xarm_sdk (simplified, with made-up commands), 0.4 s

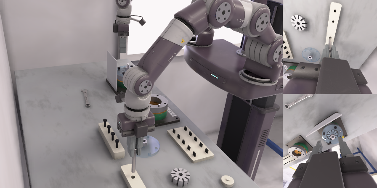R 348 -379 1053, 0 0 -100, -33 -94 0, 56. L 548 251 976, 0 0 -100, 100 -2 0, 11. Base. Camera 832 864 1527, -38 -79 -47, -91 41 6
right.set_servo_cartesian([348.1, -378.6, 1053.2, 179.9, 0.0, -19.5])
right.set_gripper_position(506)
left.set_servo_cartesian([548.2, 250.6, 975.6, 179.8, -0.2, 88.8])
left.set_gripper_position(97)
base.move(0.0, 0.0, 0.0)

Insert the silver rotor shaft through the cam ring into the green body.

right.set_servo_cartesian([348.0, -378.8, 1053.3, 180.0, 0.0, -19.5])
left.set_servo_cartesian([499.4, 177.5, 1000.5, 179.9, 0.0, 85.6])
left.set_gripper_position(3)
base.move(0.1, -0.1, 0.0)
